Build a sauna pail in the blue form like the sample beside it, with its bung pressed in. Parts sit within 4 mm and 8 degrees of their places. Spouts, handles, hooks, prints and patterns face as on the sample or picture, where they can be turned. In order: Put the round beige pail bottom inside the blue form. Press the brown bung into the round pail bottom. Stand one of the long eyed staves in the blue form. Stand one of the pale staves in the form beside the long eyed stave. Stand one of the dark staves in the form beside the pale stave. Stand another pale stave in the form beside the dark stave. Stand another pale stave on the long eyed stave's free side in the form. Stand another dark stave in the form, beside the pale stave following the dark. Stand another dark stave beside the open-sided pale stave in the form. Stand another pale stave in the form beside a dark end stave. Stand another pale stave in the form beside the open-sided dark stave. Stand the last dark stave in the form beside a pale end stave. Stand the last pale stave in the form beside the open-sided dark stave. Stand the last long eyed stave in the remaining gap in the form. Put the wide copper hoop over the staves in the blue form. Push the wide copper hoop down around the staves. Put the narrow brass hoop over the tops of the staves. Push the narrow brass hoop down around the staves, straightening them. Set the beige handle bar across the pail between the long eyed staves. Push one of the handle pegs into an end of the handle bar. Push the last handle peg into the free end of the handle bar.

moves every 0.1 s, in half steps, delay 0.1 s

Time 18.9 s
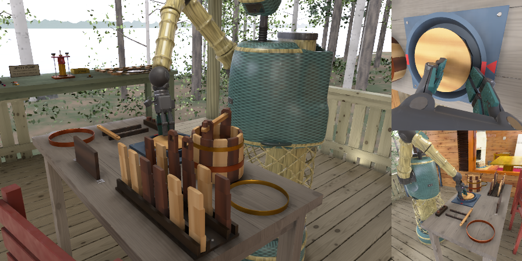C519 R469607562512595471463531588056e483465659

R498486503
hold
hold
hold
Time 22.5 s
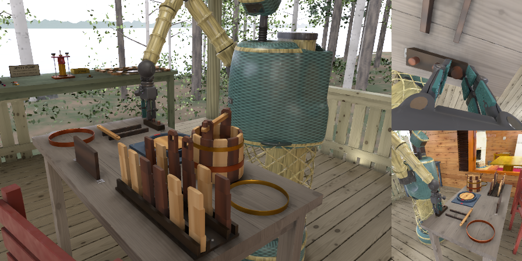C519 R442611636500600500439500579036e485458694

Re498500499
R500500500
hold
hold
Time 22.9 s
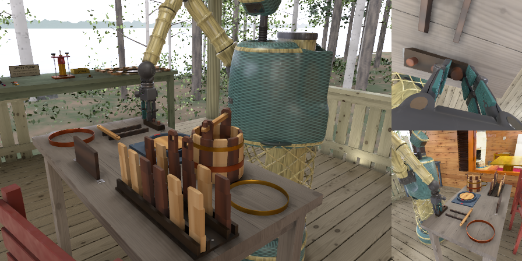C519 R442612636500600500439500579036e485458694

hold
R500498500500500500464
hold
hold
R501500498
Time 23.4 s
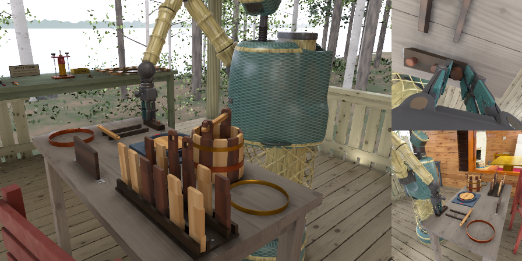C519 R441612636500600500439500579023e485458694

hold
hold
R500492500
R500478500
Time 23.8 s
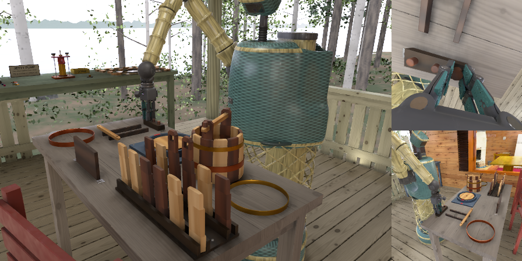C519 R442611636500600500439500579022e485458694

R500458503
R501440506500502500500
R495438516500506500500
R490450537500514500500
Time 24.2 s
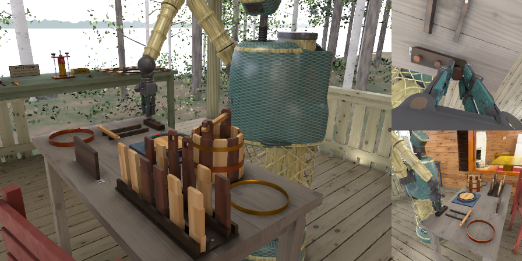C519 R441603636500600500439500579022e490455699

R481468563500522500500
R475482586501528498500
R473490599501532498500e520498557
R471492605500534500500e523498556
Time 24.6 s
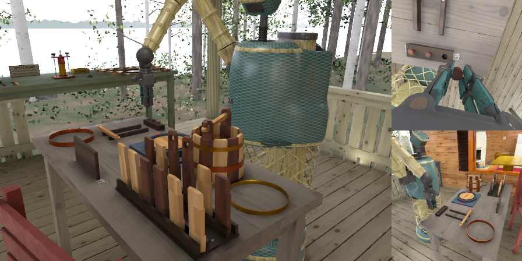C519 R437595652500600500454500589022e497452713

R471492600502534501500e523496546
R474490587502530501500
R479494569503524500500
R486496549503518500500
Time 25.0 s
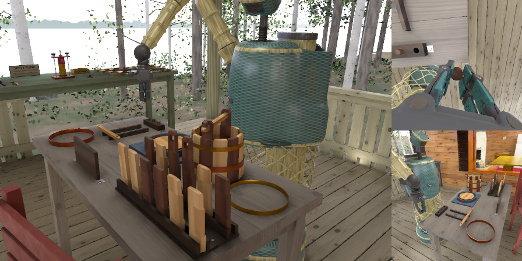C519 R431593672500600499476501597022e501451722

R492498529502510501500
R496498512502504501500
hold
hold
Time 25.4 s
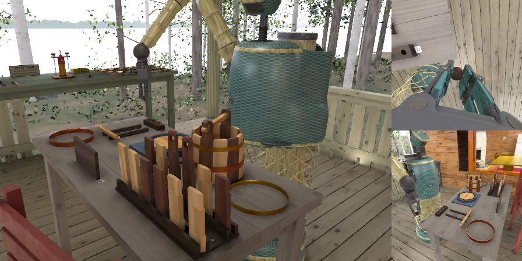C519 R430593678500600500483500598022e502451723

hold
R501496498
R500486500e499488504
R500474500e498474503
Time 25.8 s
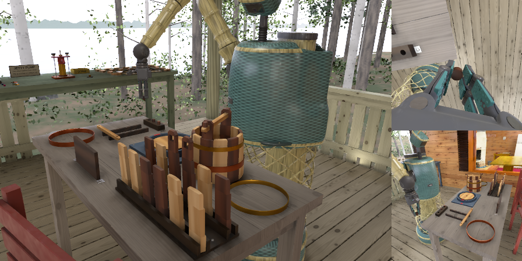C519 R430593678500600500483500598022e503451723

R501462498e499462502
R501452498e504456501
R501446498e506454502
R500450500e503456502
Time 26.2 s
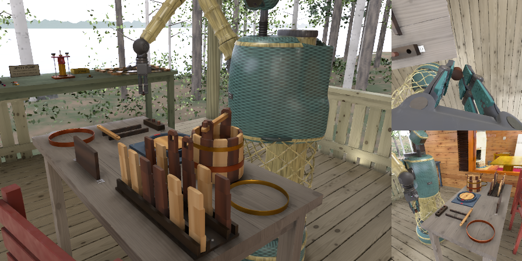C519 R430583678500600500483500598022e503441724

R500456500e500458500
R500458500e500458500
R501458498e498458499
R501460498e498458499
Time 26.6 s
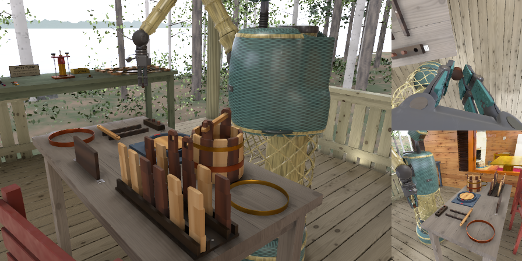C519 R430574678500600500483500598022e503432724

R500458500e500458500
R500458500e500458500
R500458500e500458500
R501458498e498458499
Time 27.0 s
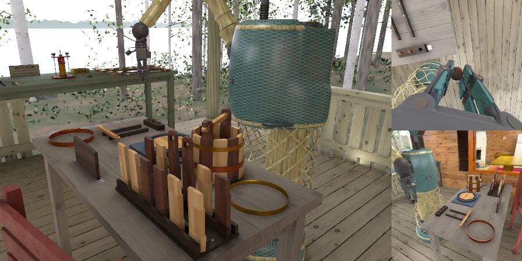C519 R430565678500600500483500598022e503423724

R501462498e496460499
R500472500e491464496
R500486500e492480497
Re498494499
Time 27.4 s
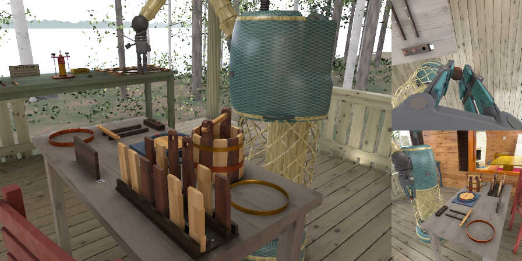C519 R430558678500600500483500598022e503416723

hold
hold
hold
hold
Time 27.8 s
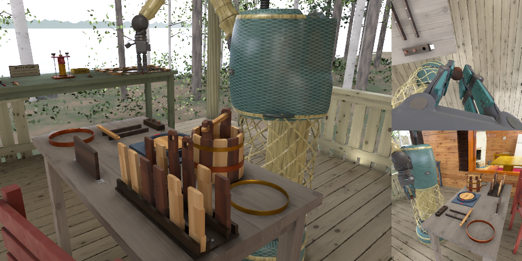C519 R430558678500600500483500598022e502416723

B500500497
B500500490
B500500480
B500500471
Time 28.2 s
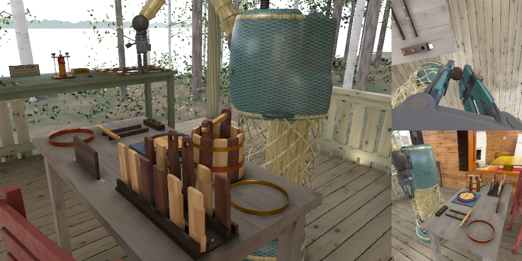C519 R431558682500600500485500599022e505416726

R500500503 B500500462
B500500454
R502498501 B500500446
B500500439
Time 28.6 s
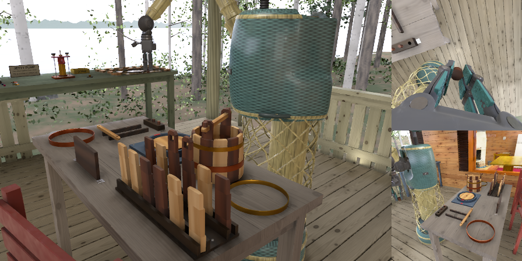C519 R438558704500600500499500600022e517416737

B500500433
R502500501 B500500428
B500500423
B500500420
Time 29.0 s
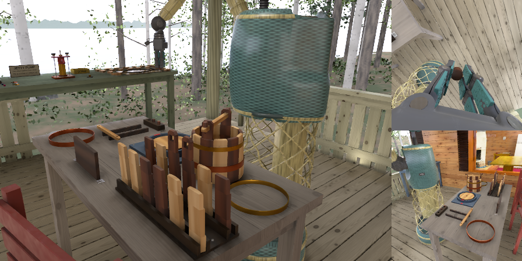C519 R452558732500600500517500599022e532416748

B500500419
B500500418
B500500418
B500500419
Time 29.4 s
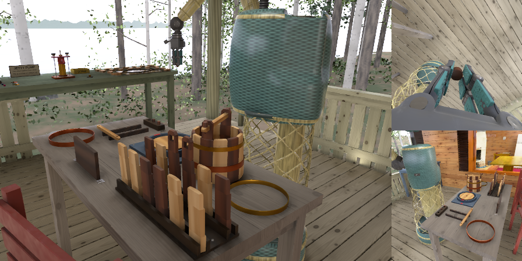C519 R482558767500600500543500590022e567416762

B500500422
B500500426
B500500430
B500500435
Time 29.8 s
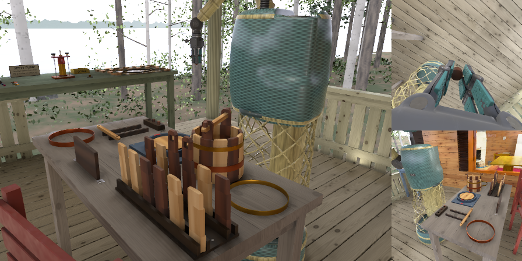C519 R509558787500600500560500580022e588416764

B500500442
B500500449
R497498498 B500500457
B500500465
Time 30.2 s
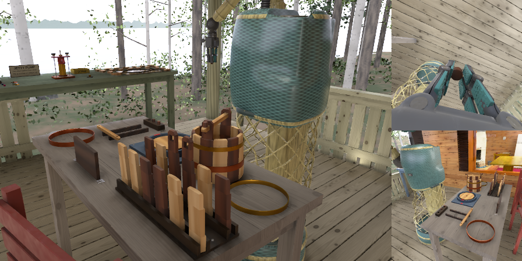C519 R534558799500600500573500568022e610416763

B500500474
B500500483
R496500499
B494500499
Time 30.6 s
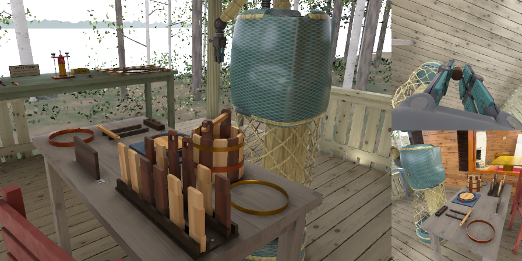C519 R545558803500600500577500563022e620416762

B483500500
B470500500
B459500501
B450500501
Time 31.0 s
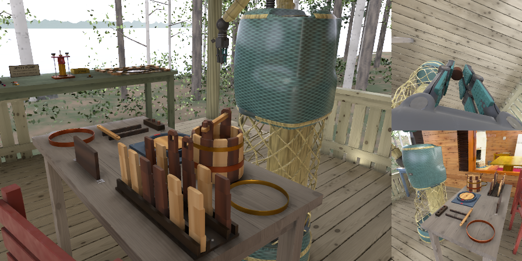C519 R553558794500600500577500563022e627416753

B442500500
B437500500
B436500500
B437500500
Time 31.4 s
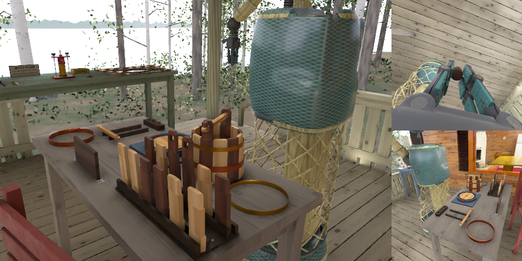C519 R570558775500600500577500563022e645416734

B441500500
B447500500
B457500500
B468500500
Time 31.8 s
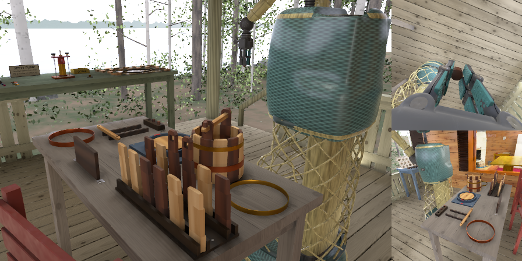C519 R585557758500600500577500563022e660416717

B482500500
hold
B499500504
B500500512
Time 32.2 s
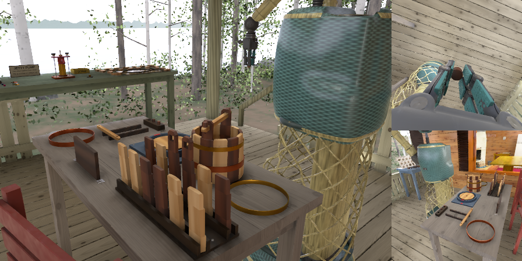C519 R588558755500600500577500563022e663416713

B500500520
B501500526
R497500498 B501500533
B501500539
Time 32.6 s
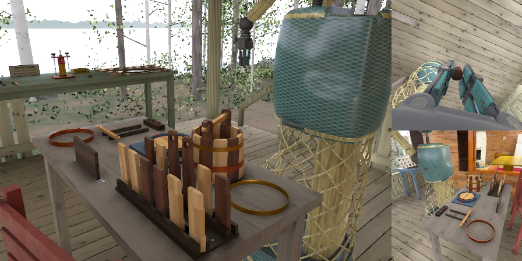C519 R576558750500600500572500569022e654416715

R498500499 B500500545
B500500551
B500500557
R497500498 B500500562
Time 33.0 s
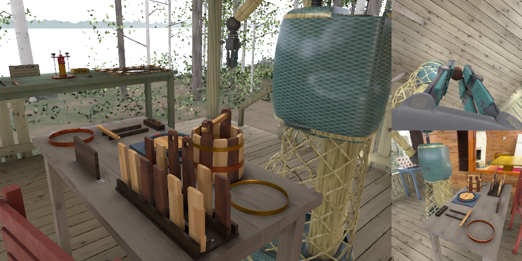C519 R556558741500600500563500578022e641416716

B500500567
B500500571
B500500575
B500500578
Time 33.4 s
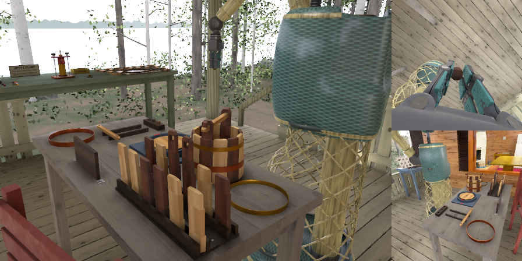C519 R524558718500600500543500590022e609416713

B500500580
B500500582
R500498497 B500500585
B500500585
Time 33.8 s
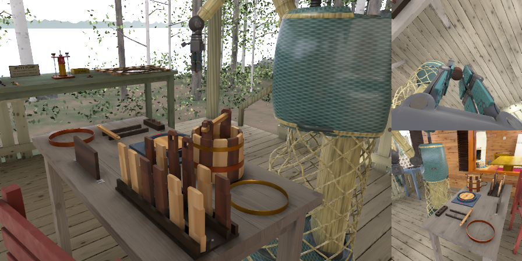C519 R500558691500600500523500597022e588416706

B500500586
B500500585
B500500584
B500500582
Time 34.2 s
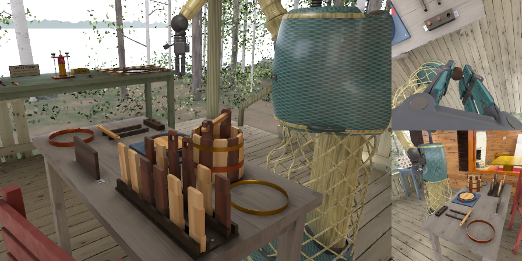C519 R480558653500600500497500600022e561416689

B500500580
B500500579
B500500576
R500500500 B500500571
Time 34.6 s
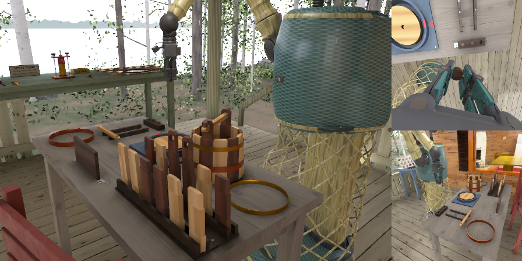C519 R470558609500600500471500596022e536416663

B500500567
B500500563
B500500557
R502498501 B500500552
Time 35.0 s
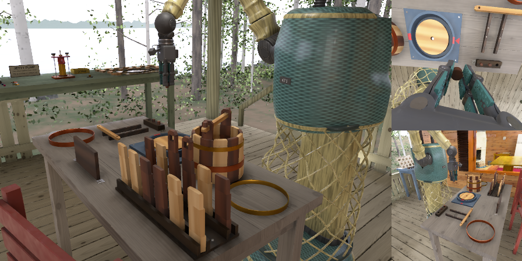C519 R470558577500600500453500588022e525416642

B500500546
B500500540
B500500534
B500500527
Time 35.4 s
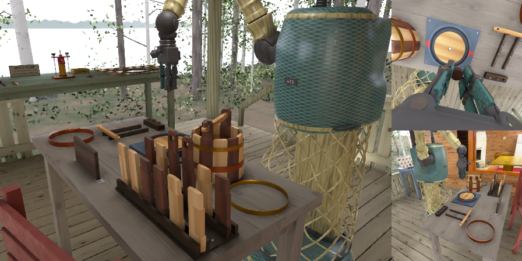C519 R474558557500600500443500582022e520416628

R500500503 B500500520
B500500513
hold
hold
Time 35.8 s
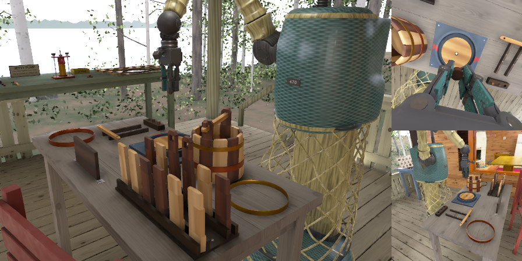C519 R475558550500600500439500579022e519416623

hold
Re494504508 B500500500
Re480514525
Re467522542
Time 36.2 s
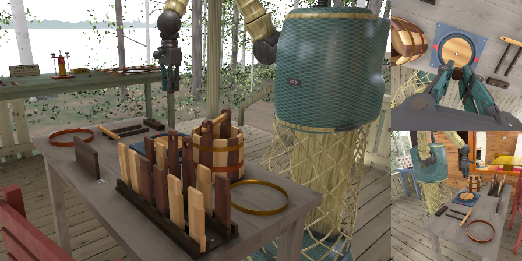C519 R476558550500600500439500579022e517417626

Re459530549
Re458532551
Re458536551
Re459538549
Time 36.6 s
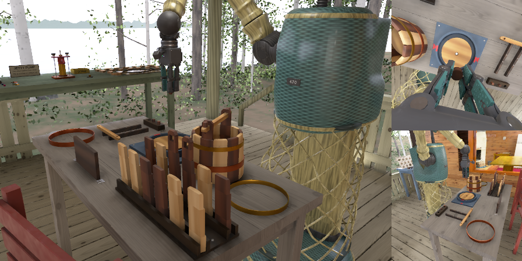C519 R475558550500600500439500579022e511422634

R500500500e458542548
Re458546548
R500498500e458548548
Re457550545
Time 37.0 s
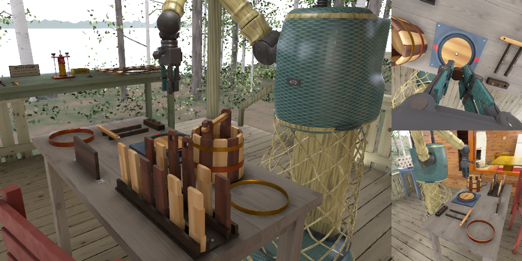C519 R475558550500600500439500579022e499433647

Re459554542
Re461558541
R500500500e468546531
Re484522515
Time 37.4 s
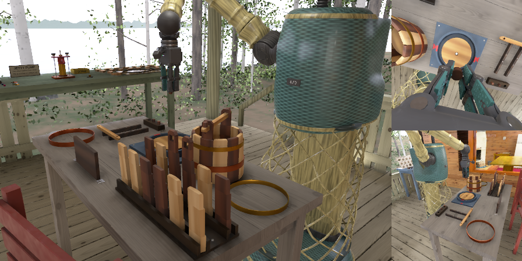C519 R475558550500600500439500579022e493442653

hold
hold
hold
hold
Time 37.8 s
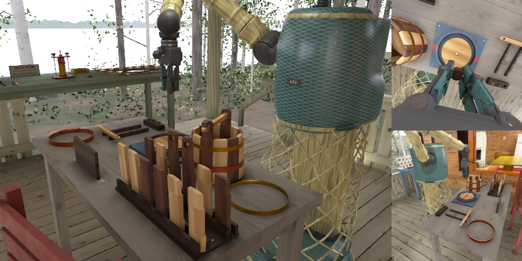C519 R476558550500600500439500579022e491445655

R500514500
R498530499
R500552497e483514480
R498570496e476522472
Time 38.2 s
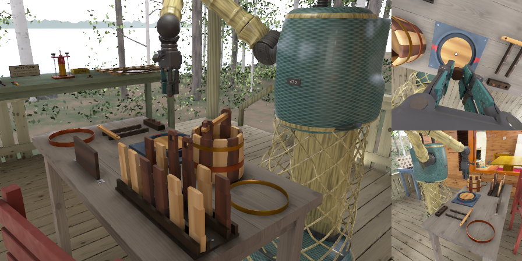C519 R475564550500600500439500579022e489446653

R497590498e470526463
R497600498499500502500e467530456
R498604496e466534451
R498602496e466536448
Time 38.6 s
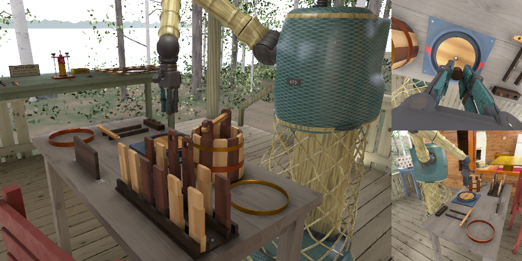C519 R474585549500600501439500579022e482453643

R498592496e470536453
R498578499e475532460
R500558500e482524470
R500538500
